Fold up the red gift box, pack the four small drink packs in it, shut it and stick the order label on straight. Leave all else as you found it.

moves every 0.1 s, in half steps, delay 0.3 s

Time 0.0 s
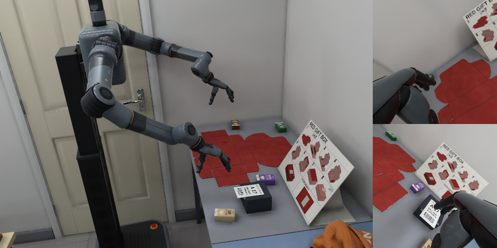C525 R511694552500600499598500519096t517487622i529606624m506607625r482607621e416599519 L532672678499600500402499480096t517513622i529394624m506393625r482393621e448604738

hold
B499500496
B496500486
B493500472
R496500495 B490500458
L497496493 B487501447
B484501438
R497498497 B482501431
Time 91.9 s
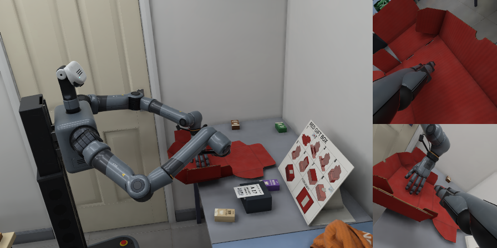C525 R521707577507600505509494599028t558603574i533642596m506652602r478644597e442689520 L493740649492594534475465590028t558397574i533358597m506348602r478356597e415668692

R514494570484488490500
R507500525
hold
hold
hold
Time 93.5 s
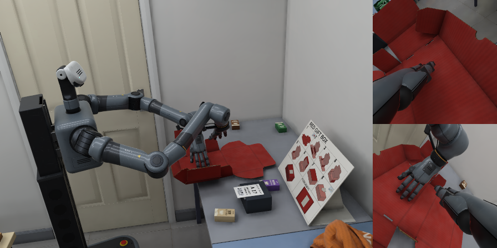C525 R526702605519597485490517598028t558603574i533642596m506653602r478644597e455680542 L493740649492594534475465590028t558397574i533358597m506348601r478356597e415668692

Rt467411543i497475518m500469516r503475517
Rt443421526m500471510r503473515
Rt451453509i499487506m500482505r502480509 Lm500516515
Rt475475497m500490502
Rt487489497
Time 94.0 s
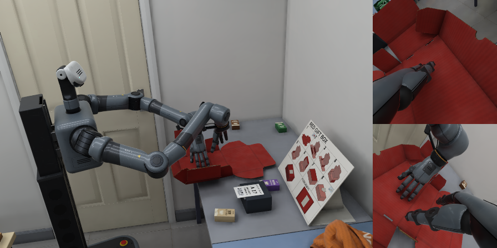C525 R526702605519597485490517598078t560524621i530616619m506621621r480623614e455680542 L493740649492594534475465590028t558397574i533358597m506347601r478356597e415668692

Rt493501499i499492502m500496500r500496501 Lm500516515
R506510499t495508501i499490502m500491501r501492500
R505516498t498511501i499489501m500487500r501488500
R505520498t499512500i499488500m500488500r501488500
R505520498t500512500i499489500m500488500r501488500
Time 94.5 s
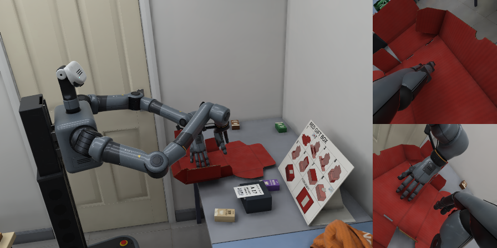C525 R526702605519597485490517598096t518491623i529603624m506606624r482606621e455680542 L493740649492594534475465590028t558397574i533358597m506347601r478356597e415668692

R505524498t500512500i499488500m500488500r501488500
R504530498t500514500i499488500m500488500r501488500
R504550498t500508500i499489500m500488500r501488500
R504570500i500495500m500495500r500495500
R504582500t500502500i500496500m500495500r500495500 Lm500515515
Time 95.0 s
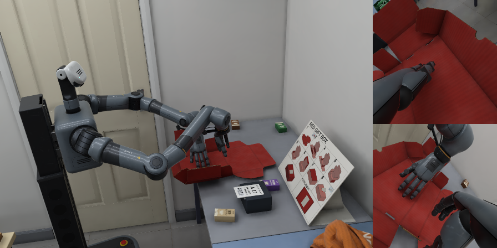C525 R526707604519597485490517598060t517509624i527584625m506586625r484586621e454682541 L493740649492594534475465590028t558397574i533358597m506347601r478356597e415668692

R504580500t500502500m500497500r500497500
R505570502t500499500i500499500m500499500
R505560502t500506499i500495499m500498499 Lm500514514
R504536500t500501500i500499500m500499500
Rt500507500i500496500m500498500 Lm500515514
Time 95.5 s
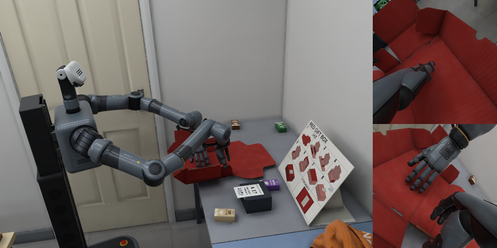C525 R526725604519597485490517598043t517517624i526575625m506576625r485576621e451689541 L493740649492594534475465590028t558397574i533358597m506347602r478356597e415668692

R504504500t500499500i500502500m500500501
Rt500501500i500498500m500498500r500498500 Lm500515514
Rt500504500i500495500m500495500r500495500 Lm500514513
Rt500504500i500496500
Rt500504500i500495500m500495500r500495500 Lm500515513
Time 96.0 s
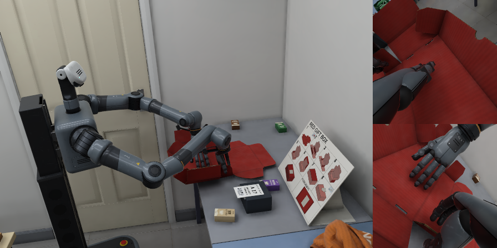C525 R526731604519597485490517598037t517520623i526573624m506575625r485576621e450692541 L493740649492594534475465590028t558397574i533358597m506347602r478356597e415668692

Rt500504500i500495500m500495500r500495500 Lm500516514
Rm500495500r500495500
Rt500503500i500495500m500495500r500495500
Rt500504500i500495500m500495500r500495500
Ri500495500m500495500r500495500 Lm500516514
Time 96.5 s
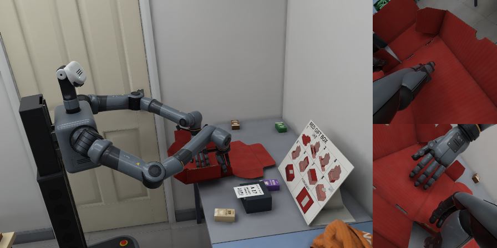C525 R527731604519597485490517598025t517525623i525566625m506568625r486568621e450692541 L493740649492594534475465590028t558397574i533358597m506347601r478356597e415668692

Rt500504500i500495500m500495500r500495500
Rt500504500i500495500m500495500r500495500 Lm500517515
Rt500504500i500495500m500495500r500495500 Lm500516515
Rt500504500i499495500m500495500r500495500
Rt500504500i499495500m500495500r500495500
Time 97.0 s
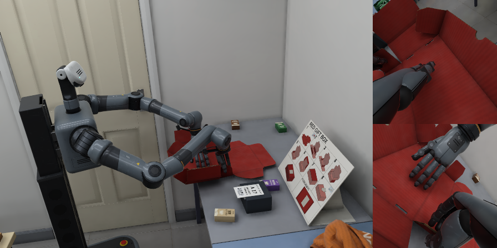C525 R527731604519597485490517598013t517530624i525559625m506560625r486561621e450692541 L493740649492594534475465590028t558397574i533358597m506347601r478356597e415668692

Rt500505500m500495500r500495500 Lm500517515
Rt500506498i500496498m500499499r501494500
Rt501513495i499492496m500497497 Lm499517516
Rt502519492i499489494m500495496r500496498
R502504499t502517494i499489495r500495498
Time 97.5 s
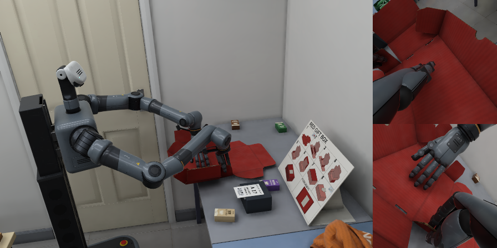C525 R526731604519597485490517598004t517534624i524554626m506554626r487553621e450692541 L493740649492594534475465590028t558397574i533358597m506347601r478356597e415668692

R486498502
R465492505i499489496r500496498
R451498504r500496498
R447506500t503517494i499492497m500497500
R448516497
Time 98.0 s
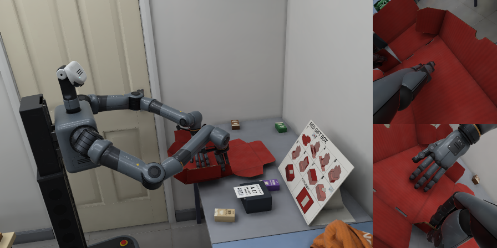C525 R524730605520597486490517598000t516537623i524552624m506553623r487552621e450692540 L493740649492594534475465590028t558397574i533358597m506347601r478356597e415668692

R451526494
R457532493
R466534493t505518494m500498499r500498499 L499522507
R480528496 L500506496m499516515
L503488483
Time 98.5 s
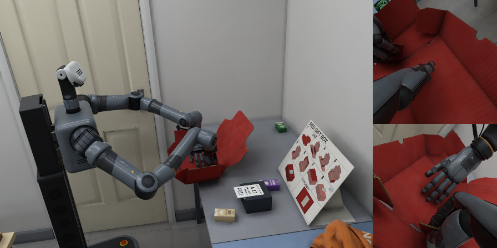C525 R511731605521597485490517598000t515536623i524551624m506552624r487552621e443697531 L493740649492594534475465590028t558397574i533358597m506347602r478356597e415668692

L504472485e514472472
L502460495m499512510e509468485
Rt505517493 L499470498m500501501e507478490
L502488499m500490491
Lm500487488
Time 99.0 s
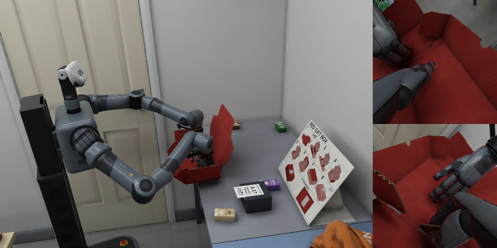C525 R507734604520597485490517598000t516537623i524551624m506552624r487552620e440700528 L493735647490592539476460588021t558397574i533358597m506362615r478356597e417665689

L502500499m500490490
Lm500492492
hold
hold
L501500497
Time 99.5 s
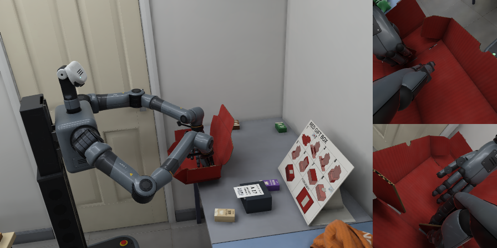C525 R507734604520597485490517598000t516537622i524551624m506552624r487552620e440699529 L493732647488591541476458587026t558397574i533358597m506351605r478356597e418662688

hold
hold
hold
Le500510500
Rt506517494i499491496m500498499 Le495532502
Le492548501
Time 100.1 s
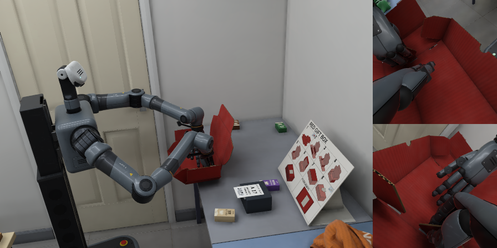C525 R507734604520597485490517598000t516537622i524551624m506552624r487552620e440699529 L493732646488591541476458587028t558397574i533358597m506347601r478356597e418662688

Le491556495
Le491552491
Le492550486
Le492546482
Le493532485
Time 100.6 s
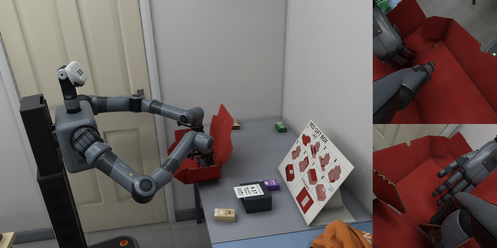C525 R507734604520597485490517598000t517537623i524551624m506552623r487552620e440699529 L493732646489591540476458588028t558397574i533358597m506347601r478356597e416671688

hold
hold
hold
R498510496 L493500508482484495500
R498512496 L485500516464466492500
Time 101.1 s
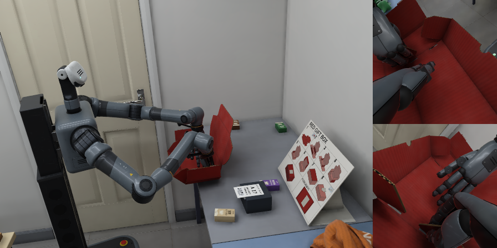C525 R507734604520597485490517598000t517537623i524551624m506552623r487552620e440699529 L493732646488591540476458587028t558397574i533358597m506347601r478356597e415681684

R497514497 L477498528456458489500
R495514498 L475496531457458487500
R497514497 L470492536459456483500
R498514496501500502500 L467486539461454482500
R498512496 L463484543462454480500
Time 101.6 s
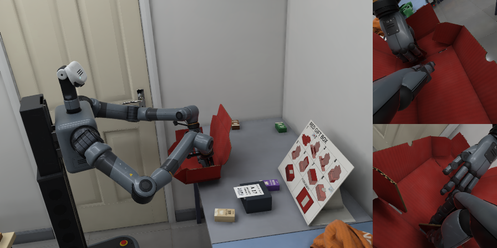C525 R507735604520597485490517598000t518537623i524551624m506552623r487551620e440700528 L490732648488598518456479587028t558397574i533358597m506347601r478356597e406689696

L461484549466454478500
Rt503517494m500499500 L456484553468452477500
L453482556470450476500
L449484562472448477500e364554485
L446486570477446478500e366554462
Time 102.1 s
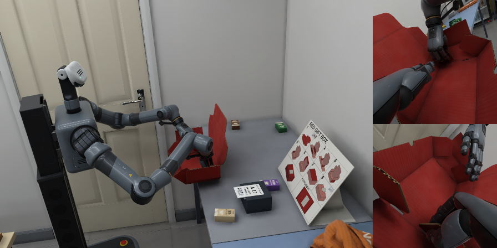C525 R506736604520597486490516598000t518537623i524551624m506552623r487551620e439700528 L481728659509598481423519561028t558397574i533358597m506347601r478356597e377705711

L441498579479444483500e374550445
L441512584481446493500e390540436
L449538580487458510500e425520455
L461558570490472522500
L480544542493486519500
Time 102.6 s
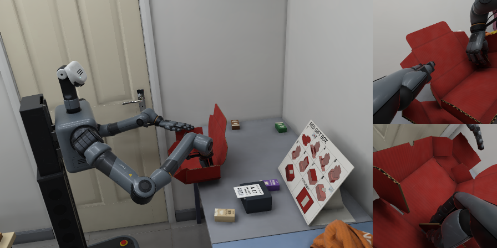C525 R506736604520597486490516598000t518537623i524552624m506553624r487551620e439700528 L467723677542586471412546509028t558397574i533358597m506347601r478356597e341719705

hold
L501504502
L502502499
hold
Rt502516493
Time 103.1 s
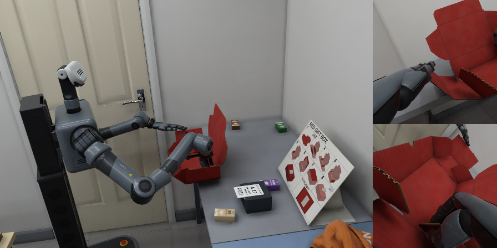C525 R506736604520597486490516598000t518537623i524552624m506553624r487551620e439700528 L458732691540588472408537485028t558397574i533358597m506347601r478356597e330721699

Lt503502501i500501501m500501500
Lt518517511i499509510m500507507r500502503
Lt522546529i498517517m500517514r501510510
Lt502574544i496533524m500533520r502518515
Lt460590541i497525517m500536516r503526518
Lt440576522r503525514
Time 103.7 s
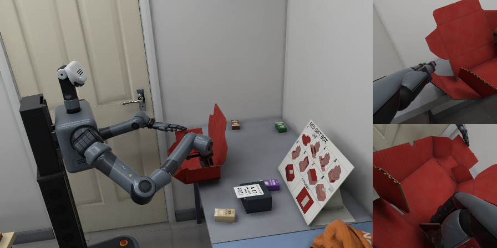C525 R506736604520597486490516598000t518537622i524552624m506553624r487552620e439700528 L458732691539588473408536485029t562400576i533359599m506349603r478356597e330721699

Lt451547505i499508504m500514503r502518508
Lt476516499i499507503m500509502r501511504
Lt491508498i499507503m500508501
hold
Li500504502
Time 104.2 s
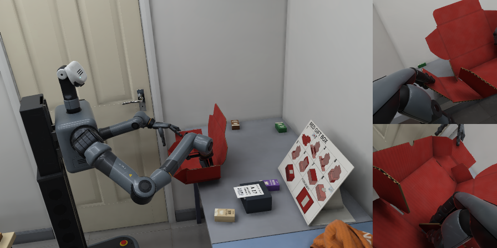C525 R506736604520597486490516598000t518537622i524551624m506553624r487552620e439700528 L458732691539588473408536485096t526505624i530390622m506389624r482388619e330721699

L495500498
L473498493m500499500
L453496488i500501500m500498500
L447494489m500497500
L452496500i500502501m500496499
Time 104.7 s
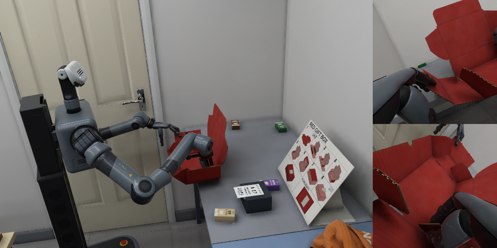C525 R506736604520597486490516598000t518537622i524551624m506553624r487552620e439700528 L458732691539588473408536485096t517513622i529396624m506397625r482393621e330721699

Rt502516495i499492497r500496498 L469504529i500504502
L487508548i499505502m500496499
L495504537
Lm500495499
Li500502501m500498500
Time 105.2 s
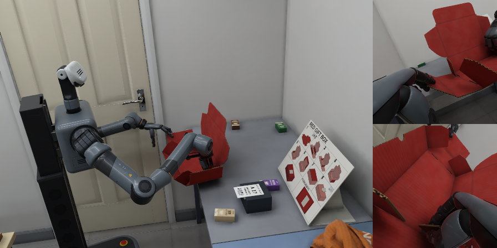C525 R506736604520597486489516598000t517536622i524551624m506553624r487554621e439700528 L445731690539588472408536485096t517513622i529391622m506395625r482393621e317717697

Li500498499m500501500
Li500497499
hold
hold
L499494507
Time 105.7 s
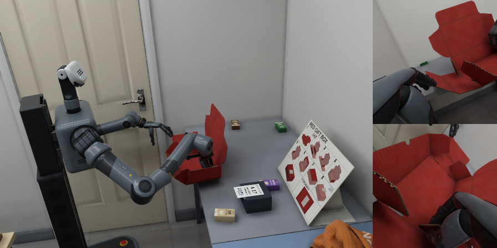C525 R506736604520597486490516598000t517537623i524551624m506553624r487553620e439700528 L444732695539588473408536485096t517513622i529397625m506392624r482393621e316716699

L497484517
L494480520
L494480520
L497486512
hold
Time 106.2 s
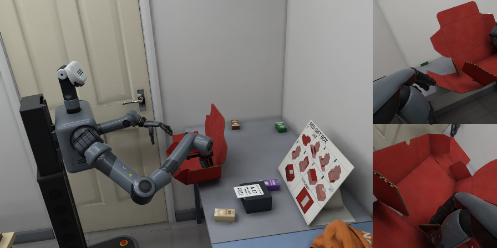C525 R506736604520597486490516598000t517537623i524551624m506553624r487553620e439700528 L444730697539588473408536485096t517513622i529394624m506393624r482393621e315714700

hold
hold
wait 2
L511526504496496511500t500493502i500505501m500506500r501506500
L523548507493492519500t500492502
Rr500497499 L539540500491496515500m500506501
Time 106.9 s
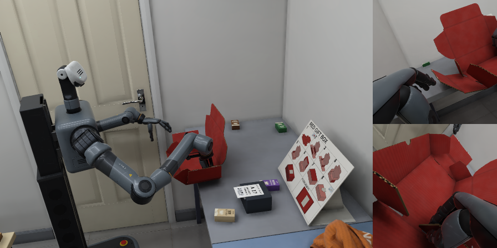C525 R506736604520597486490516598000t517537623i524551624m506553624r487552620e439700528 L443727700539588473408536485096t517513622i529394624m506393624r482393621e315712702

L545522488494500505500i500501501m500501501r500503500
L537502475497502493500t500501500i500501500m500502500
L525488462502502484500t500503499i500499500m500499499r500499500
L515482456505500478500m500499500
L509482452505500478500i500499500r500499500
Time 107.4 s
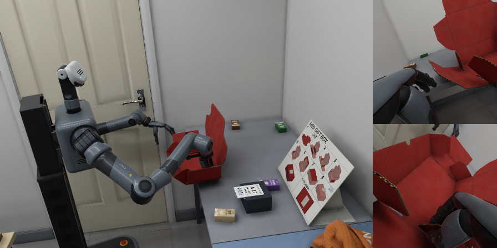C525 R506736604520597486490516598000t517537623i524551624m506553624r487552620e439700528 L450735699532589468406527481089t517505624i529399625m506399625r483399621e324716704

L509490448506498489500t500501500
L513498441505498502500t500500501i500501500m500501500
L516502438503498507500i500501500
L514504439503496507500i500499500m500500499
L510502439502494499500
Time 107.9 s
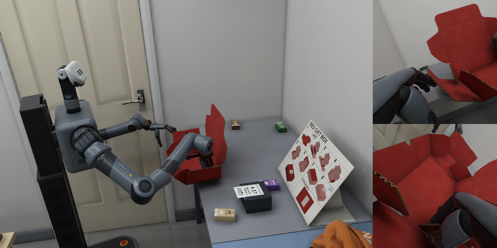C525 R506736604520597486490516598000t517537623i524551624m506553624r487553620e439700528 L455731688545585472411541482093t517508623i529399625m506398625r483399621e325722694

R499508498 L507498438501492487500t500502500i500499500m500498500r500498500
R497516497 L504494437502488479500
R494522496 L505494438503488477500t500502499i500501500m500498500r500498500
R494518496 L516490449501490482500m500499500e499510426
L530490464499492494500t500501500i500499500m500499500r500499500e525508473
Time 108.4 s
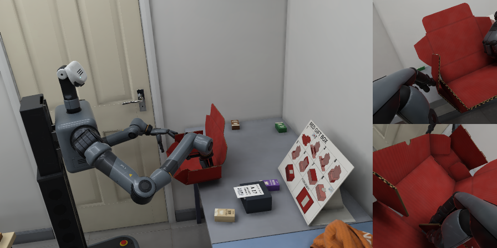C525 R506736604520597486490517598000t517537623i524551624m506553624r487552620e439700528 L458731671547585476412542478094t517508623i529396624m506398624r482398621e330729680

L546492486497498508500e561508534
L558492502495504518500e586504564
L562494507493510519500t501498501i500498499e590496567
Rt502516494i499490496m500498499r500501500 L556498503493520519500t502497501m500501500r500501500e581486567
L539506493493534519500t503496501e568474581
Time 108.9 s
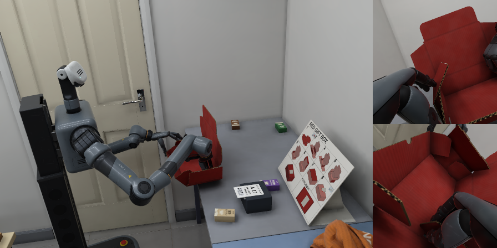C525 R506738603520597486490517598000t517537623i524552625m506552624r487550620e438701527 L464728660557580481419551471096t516512622i529397625m506396624r482396621e334732668

L523508487493544519500i500501500e552466586
L509506491495530513500t503495502i499505502m500504500r500502500e531474554
Lt501493502i499510502m500507501r501507500e511490519
Lr501510500
Lt500496501m500506501
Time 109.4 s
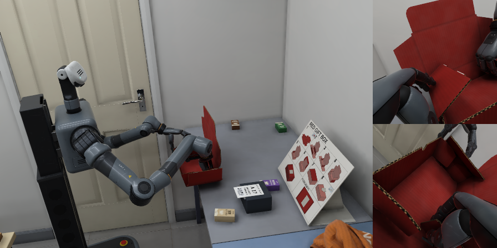C525 R506738603520597485491517598000t518537623i524553625m506550623r487551619e438701527 L476727660535587465407534491096t516511622i529395623m506395624r482397621e354727690

Lt501498501i500503500
Lt501499501i500502500
Rt500516493i499489495 L501508497i500501500r500499500
L505508496t501499500i500500501m500503501r500495500
L506508495t501498501i500502501r500497500
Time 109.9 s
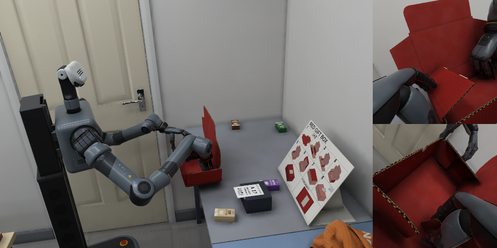C525 R506738603520597485491517598000t519537623i524553625m506550623r487551619e438701527 L476727659533587462406533494093t516509623i528402625m506396624r483407621e355726692

L506506495t501493502i500505501m500503501r500501500
hold
Lt502491503i500505500m500503501r500503500
hold
hold
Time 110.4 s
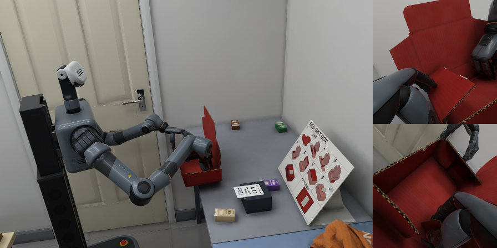C525 R506738603520597485491517598000t518536622i524553624m506550623r487551619e438701527 L477727659533587463406533494093t515510623i528403625m506398624r483404621e356726692

hold
Rt499516494 L505510498497502499500
L508512499498504495500
hold
L505510496500504500500
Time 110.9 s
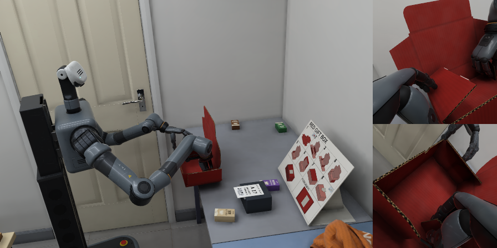C525 R506738603520597485491517598000t518536622i524553624m506550623r487551619e438701527 L477727659533587463406533494088t515506624i528406625m506399624r483407621e356726692

L508512488502522504500
L511514480502542510500
L511520480503546521500t501494501i500502500m500504500r500501500
L510526482502542530500m500506501
L506524489503526525500
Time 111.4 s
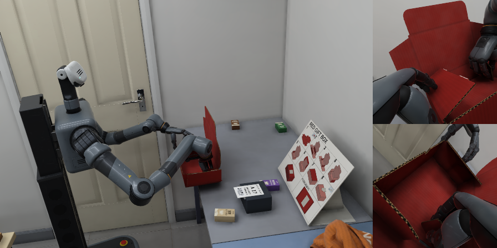C525 R506738603520597485491517598000t518536623i524553624m506550623r487551619e438701527 L478727659533586460407536502088t516506624i528406625m506398624r483407621e357724695

Lt500504499i501493500m500506502r499492501
Rt497519493i499490496 L496528486m500507503r499490501
R504502498500500500500 L504502500500500500500m500508503r499488500
L506502499m500511502r499488500
R502504504 Lm500512502r499487499
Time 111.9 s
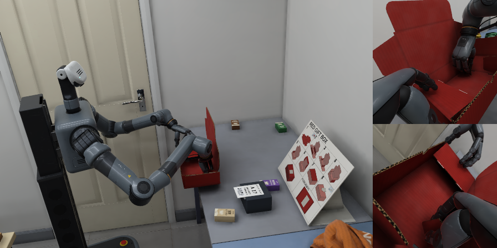C525 R506738603520597485491517598001t520534623i524553624m506550623r487551619e438701527 L480727657512589456407526527084t517501625i528407625m506395623r483410620e368714705

R498504505 Lm500511501r499489498
Lm500511501r499488498
L499514492499504507500m500512501r499487497
R491506509500496504500t496518494 L495528485499508513500m500513501
R485508511500494504500 L490540478499510518500m500514501r499486497
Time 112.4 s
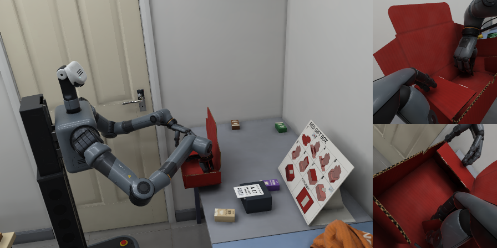C525 R506738602521597485492517598001t519534623i524553625m506550623r487551619e438701527 L480726657514589456407527526089t517505624i528401625m506397625r483405622e368715705

R490508511502494504500 L491540480499510518500m500516501
Lm500518501
Rt497522492i500491496 Lm500521501
Lm500522501
L497534484507508515500t500498500m500510502r500497500
